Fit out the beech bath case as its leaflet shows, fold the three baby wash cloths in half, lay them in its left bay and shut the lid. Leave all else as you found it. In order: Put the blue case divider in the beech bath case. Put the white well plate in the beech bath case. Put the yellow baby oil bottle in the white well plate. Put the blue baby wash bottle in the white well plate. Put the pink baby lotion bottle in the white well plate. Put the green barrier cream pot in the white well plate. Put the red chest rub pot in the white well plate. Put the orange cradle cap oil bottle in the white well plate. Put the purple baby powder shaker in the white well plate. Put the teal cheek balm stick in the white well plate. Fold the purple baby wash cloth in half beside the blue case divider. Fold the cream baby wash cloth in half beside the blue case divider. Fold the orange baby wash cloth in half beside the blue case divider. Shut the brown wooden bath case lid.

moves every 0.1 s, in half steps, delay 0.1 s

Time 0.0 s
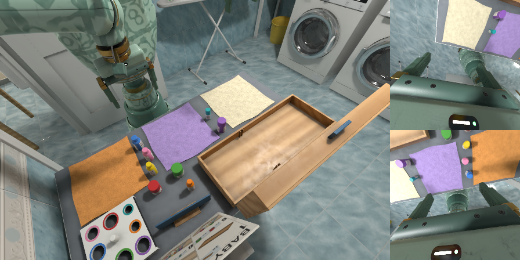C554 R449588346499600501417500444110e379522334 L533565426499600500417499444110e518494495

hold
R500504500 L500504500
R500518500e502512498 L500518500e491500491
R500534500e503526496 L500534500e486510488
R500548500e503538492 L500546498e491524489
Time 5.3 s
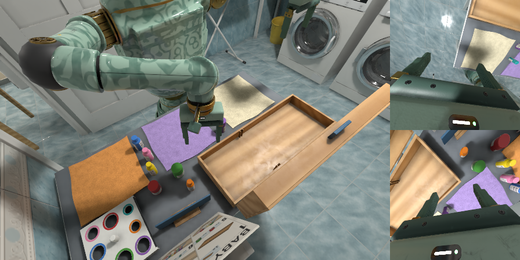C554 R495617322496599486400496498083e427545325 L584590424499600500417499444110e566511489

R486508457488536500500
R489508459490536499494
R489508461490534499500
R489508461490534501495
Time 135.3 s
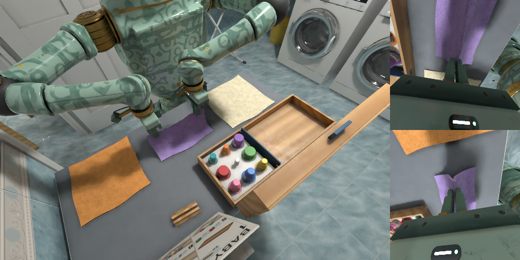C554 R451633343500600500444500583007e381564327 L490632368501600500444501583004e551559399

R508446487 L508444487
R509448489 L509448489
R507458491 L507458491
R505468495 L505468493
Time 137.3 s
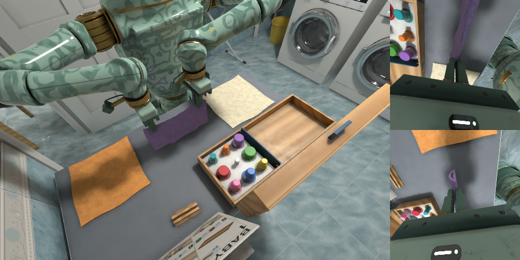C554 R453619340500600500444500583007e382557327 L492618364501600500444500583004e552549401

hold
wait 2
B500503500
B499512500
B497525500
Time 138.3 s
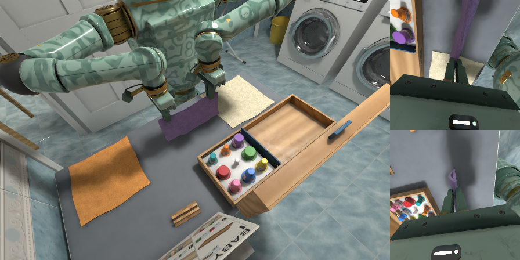C554 R467619351500600500444500583007e393557337 L505618375501600500444500583004e563549411

B495555500
B495550500
B496541500
B497530500
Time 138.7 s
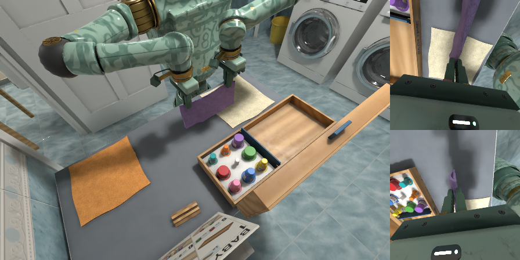C554 R485619366500600500444500583007e414557354 L524618391500600500444500583004e584549427

B498516500
hold
hold
hold
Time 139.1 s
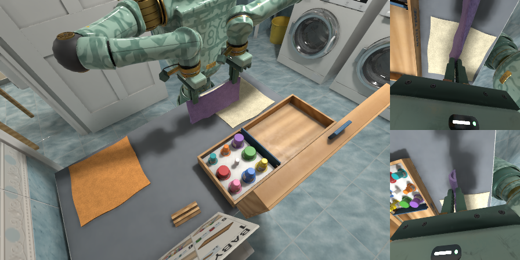C554 R488619369500600500444500583007e417557356 L527618393501600500444500583004e587549430

hold
hold
hold
hold
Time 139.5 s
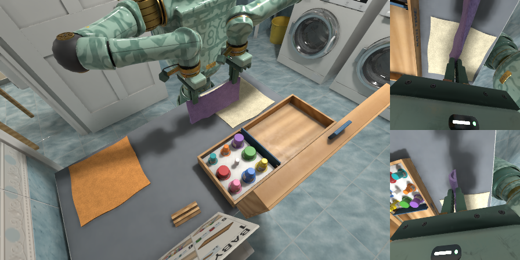C554 R488619369500600500444500583007e417557356 L527618393501600500444500583004e587549430

hold
hold
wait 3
R516496502 L516496502
R535494504498500498500 L535494504498500498500
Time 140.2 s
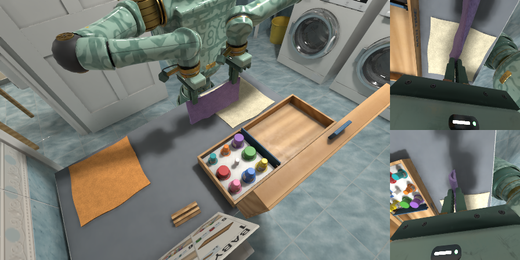C554 R488619369500600500444500583007e417557356 L527618393501600501444500583004e587549430

R557490505496500497500 L557492505496500497500
R571488505493500495500 L571490507494500497500
R577488506493500495500 L577486506493500495500
R579486506494500497500 L579486506495500495500
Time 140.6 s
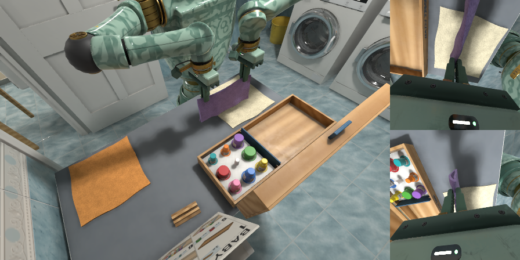C554 R501617369503600496444504583007e427556353 L539617394502600497444504583004e594548435

R577486506496500497500 L577488506495500495500
R577486504495500495495 L577488504493500495500
R579488500493500493500 L579488500493500495500
R578488492493500493500 L578488494493500495500
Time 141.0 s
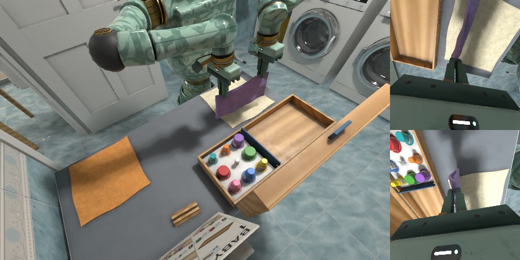C554 R517615370505600493444509582007e444554351 L555614394506600492444509582004e604547445

R576490482493500495500 L577490484493500495500
R573490472491500495500 L575492474491500493500
R570492463489500493500 L572492464491500493500
R564494453489500491500 L567494455489500491500
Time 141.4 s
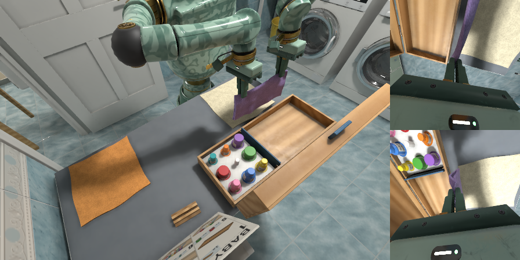C554 R535613364509599486445516582005e460552352 L573612389509599486445516582004e611550453

R559496446489500491500 L560496448489498491500
R554496438489500491500 L557498442489498491500
R552496437489500491500 L554498438489500491500
R550498435489500491500 L552498439489500491500
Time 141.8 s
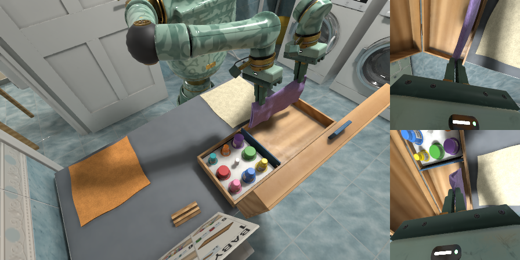C554 R546612354513597481446523581005e466553353 L584612378514597481445524580004e611552453

R550498435487500492500 L550498439489500491500
R548498435487500492500 L549500439489500491500
R541500442489500493500 L543500444489500493500
R534504449493500495500 L536502453491500495500
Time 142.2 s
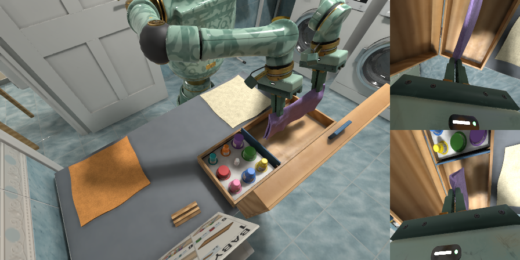C554 R556612341518595474447532578005e473554355 L594612365518595474447532578004e609556448

R528504454496500497500 L531504460
R525504458496500497500 L527506462496500497500
R523506459496500497500 L525508462
R521510461496502497500 L523510463496500497500
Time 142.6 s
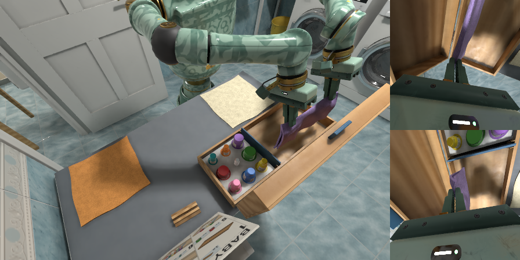C554 R563614332520594471447535578005e479556357 L601613356520594471447535577004e606559444

R518516467496502499500 L520516469
R513524474496500499500 L515522478497500496500
R506528483 L509528489
R501528492 L501530496
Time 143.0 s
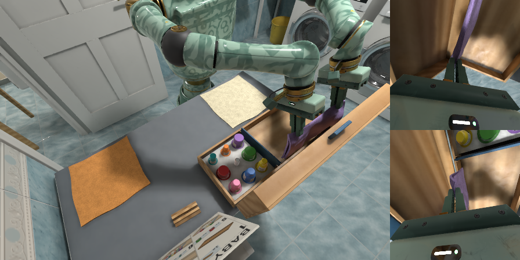C554 R567618326521593470448537577005e484560359 L605617350521593470448537577004e601563439

R497524496 L500524498
R496518497 L498518500
hold
R496502499
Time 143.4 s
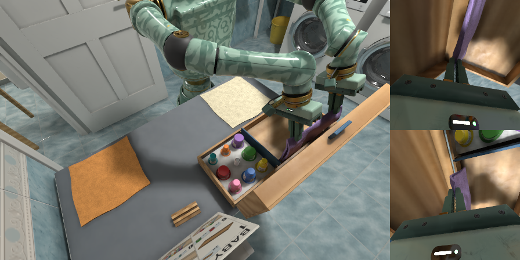C554 R567623325522593469448537577005e485563360 L605622350521593469448537577004e601566439

L500498502
hold
hold
hold
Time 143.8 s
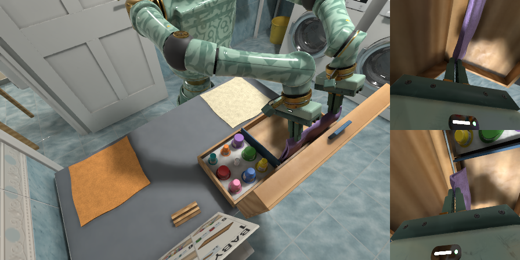C554 R567623325522593469448538577005e485563360 L605622350521593469448537577004e601566439

hold
hold
R496504503 L498504502
R495510507 L495510507
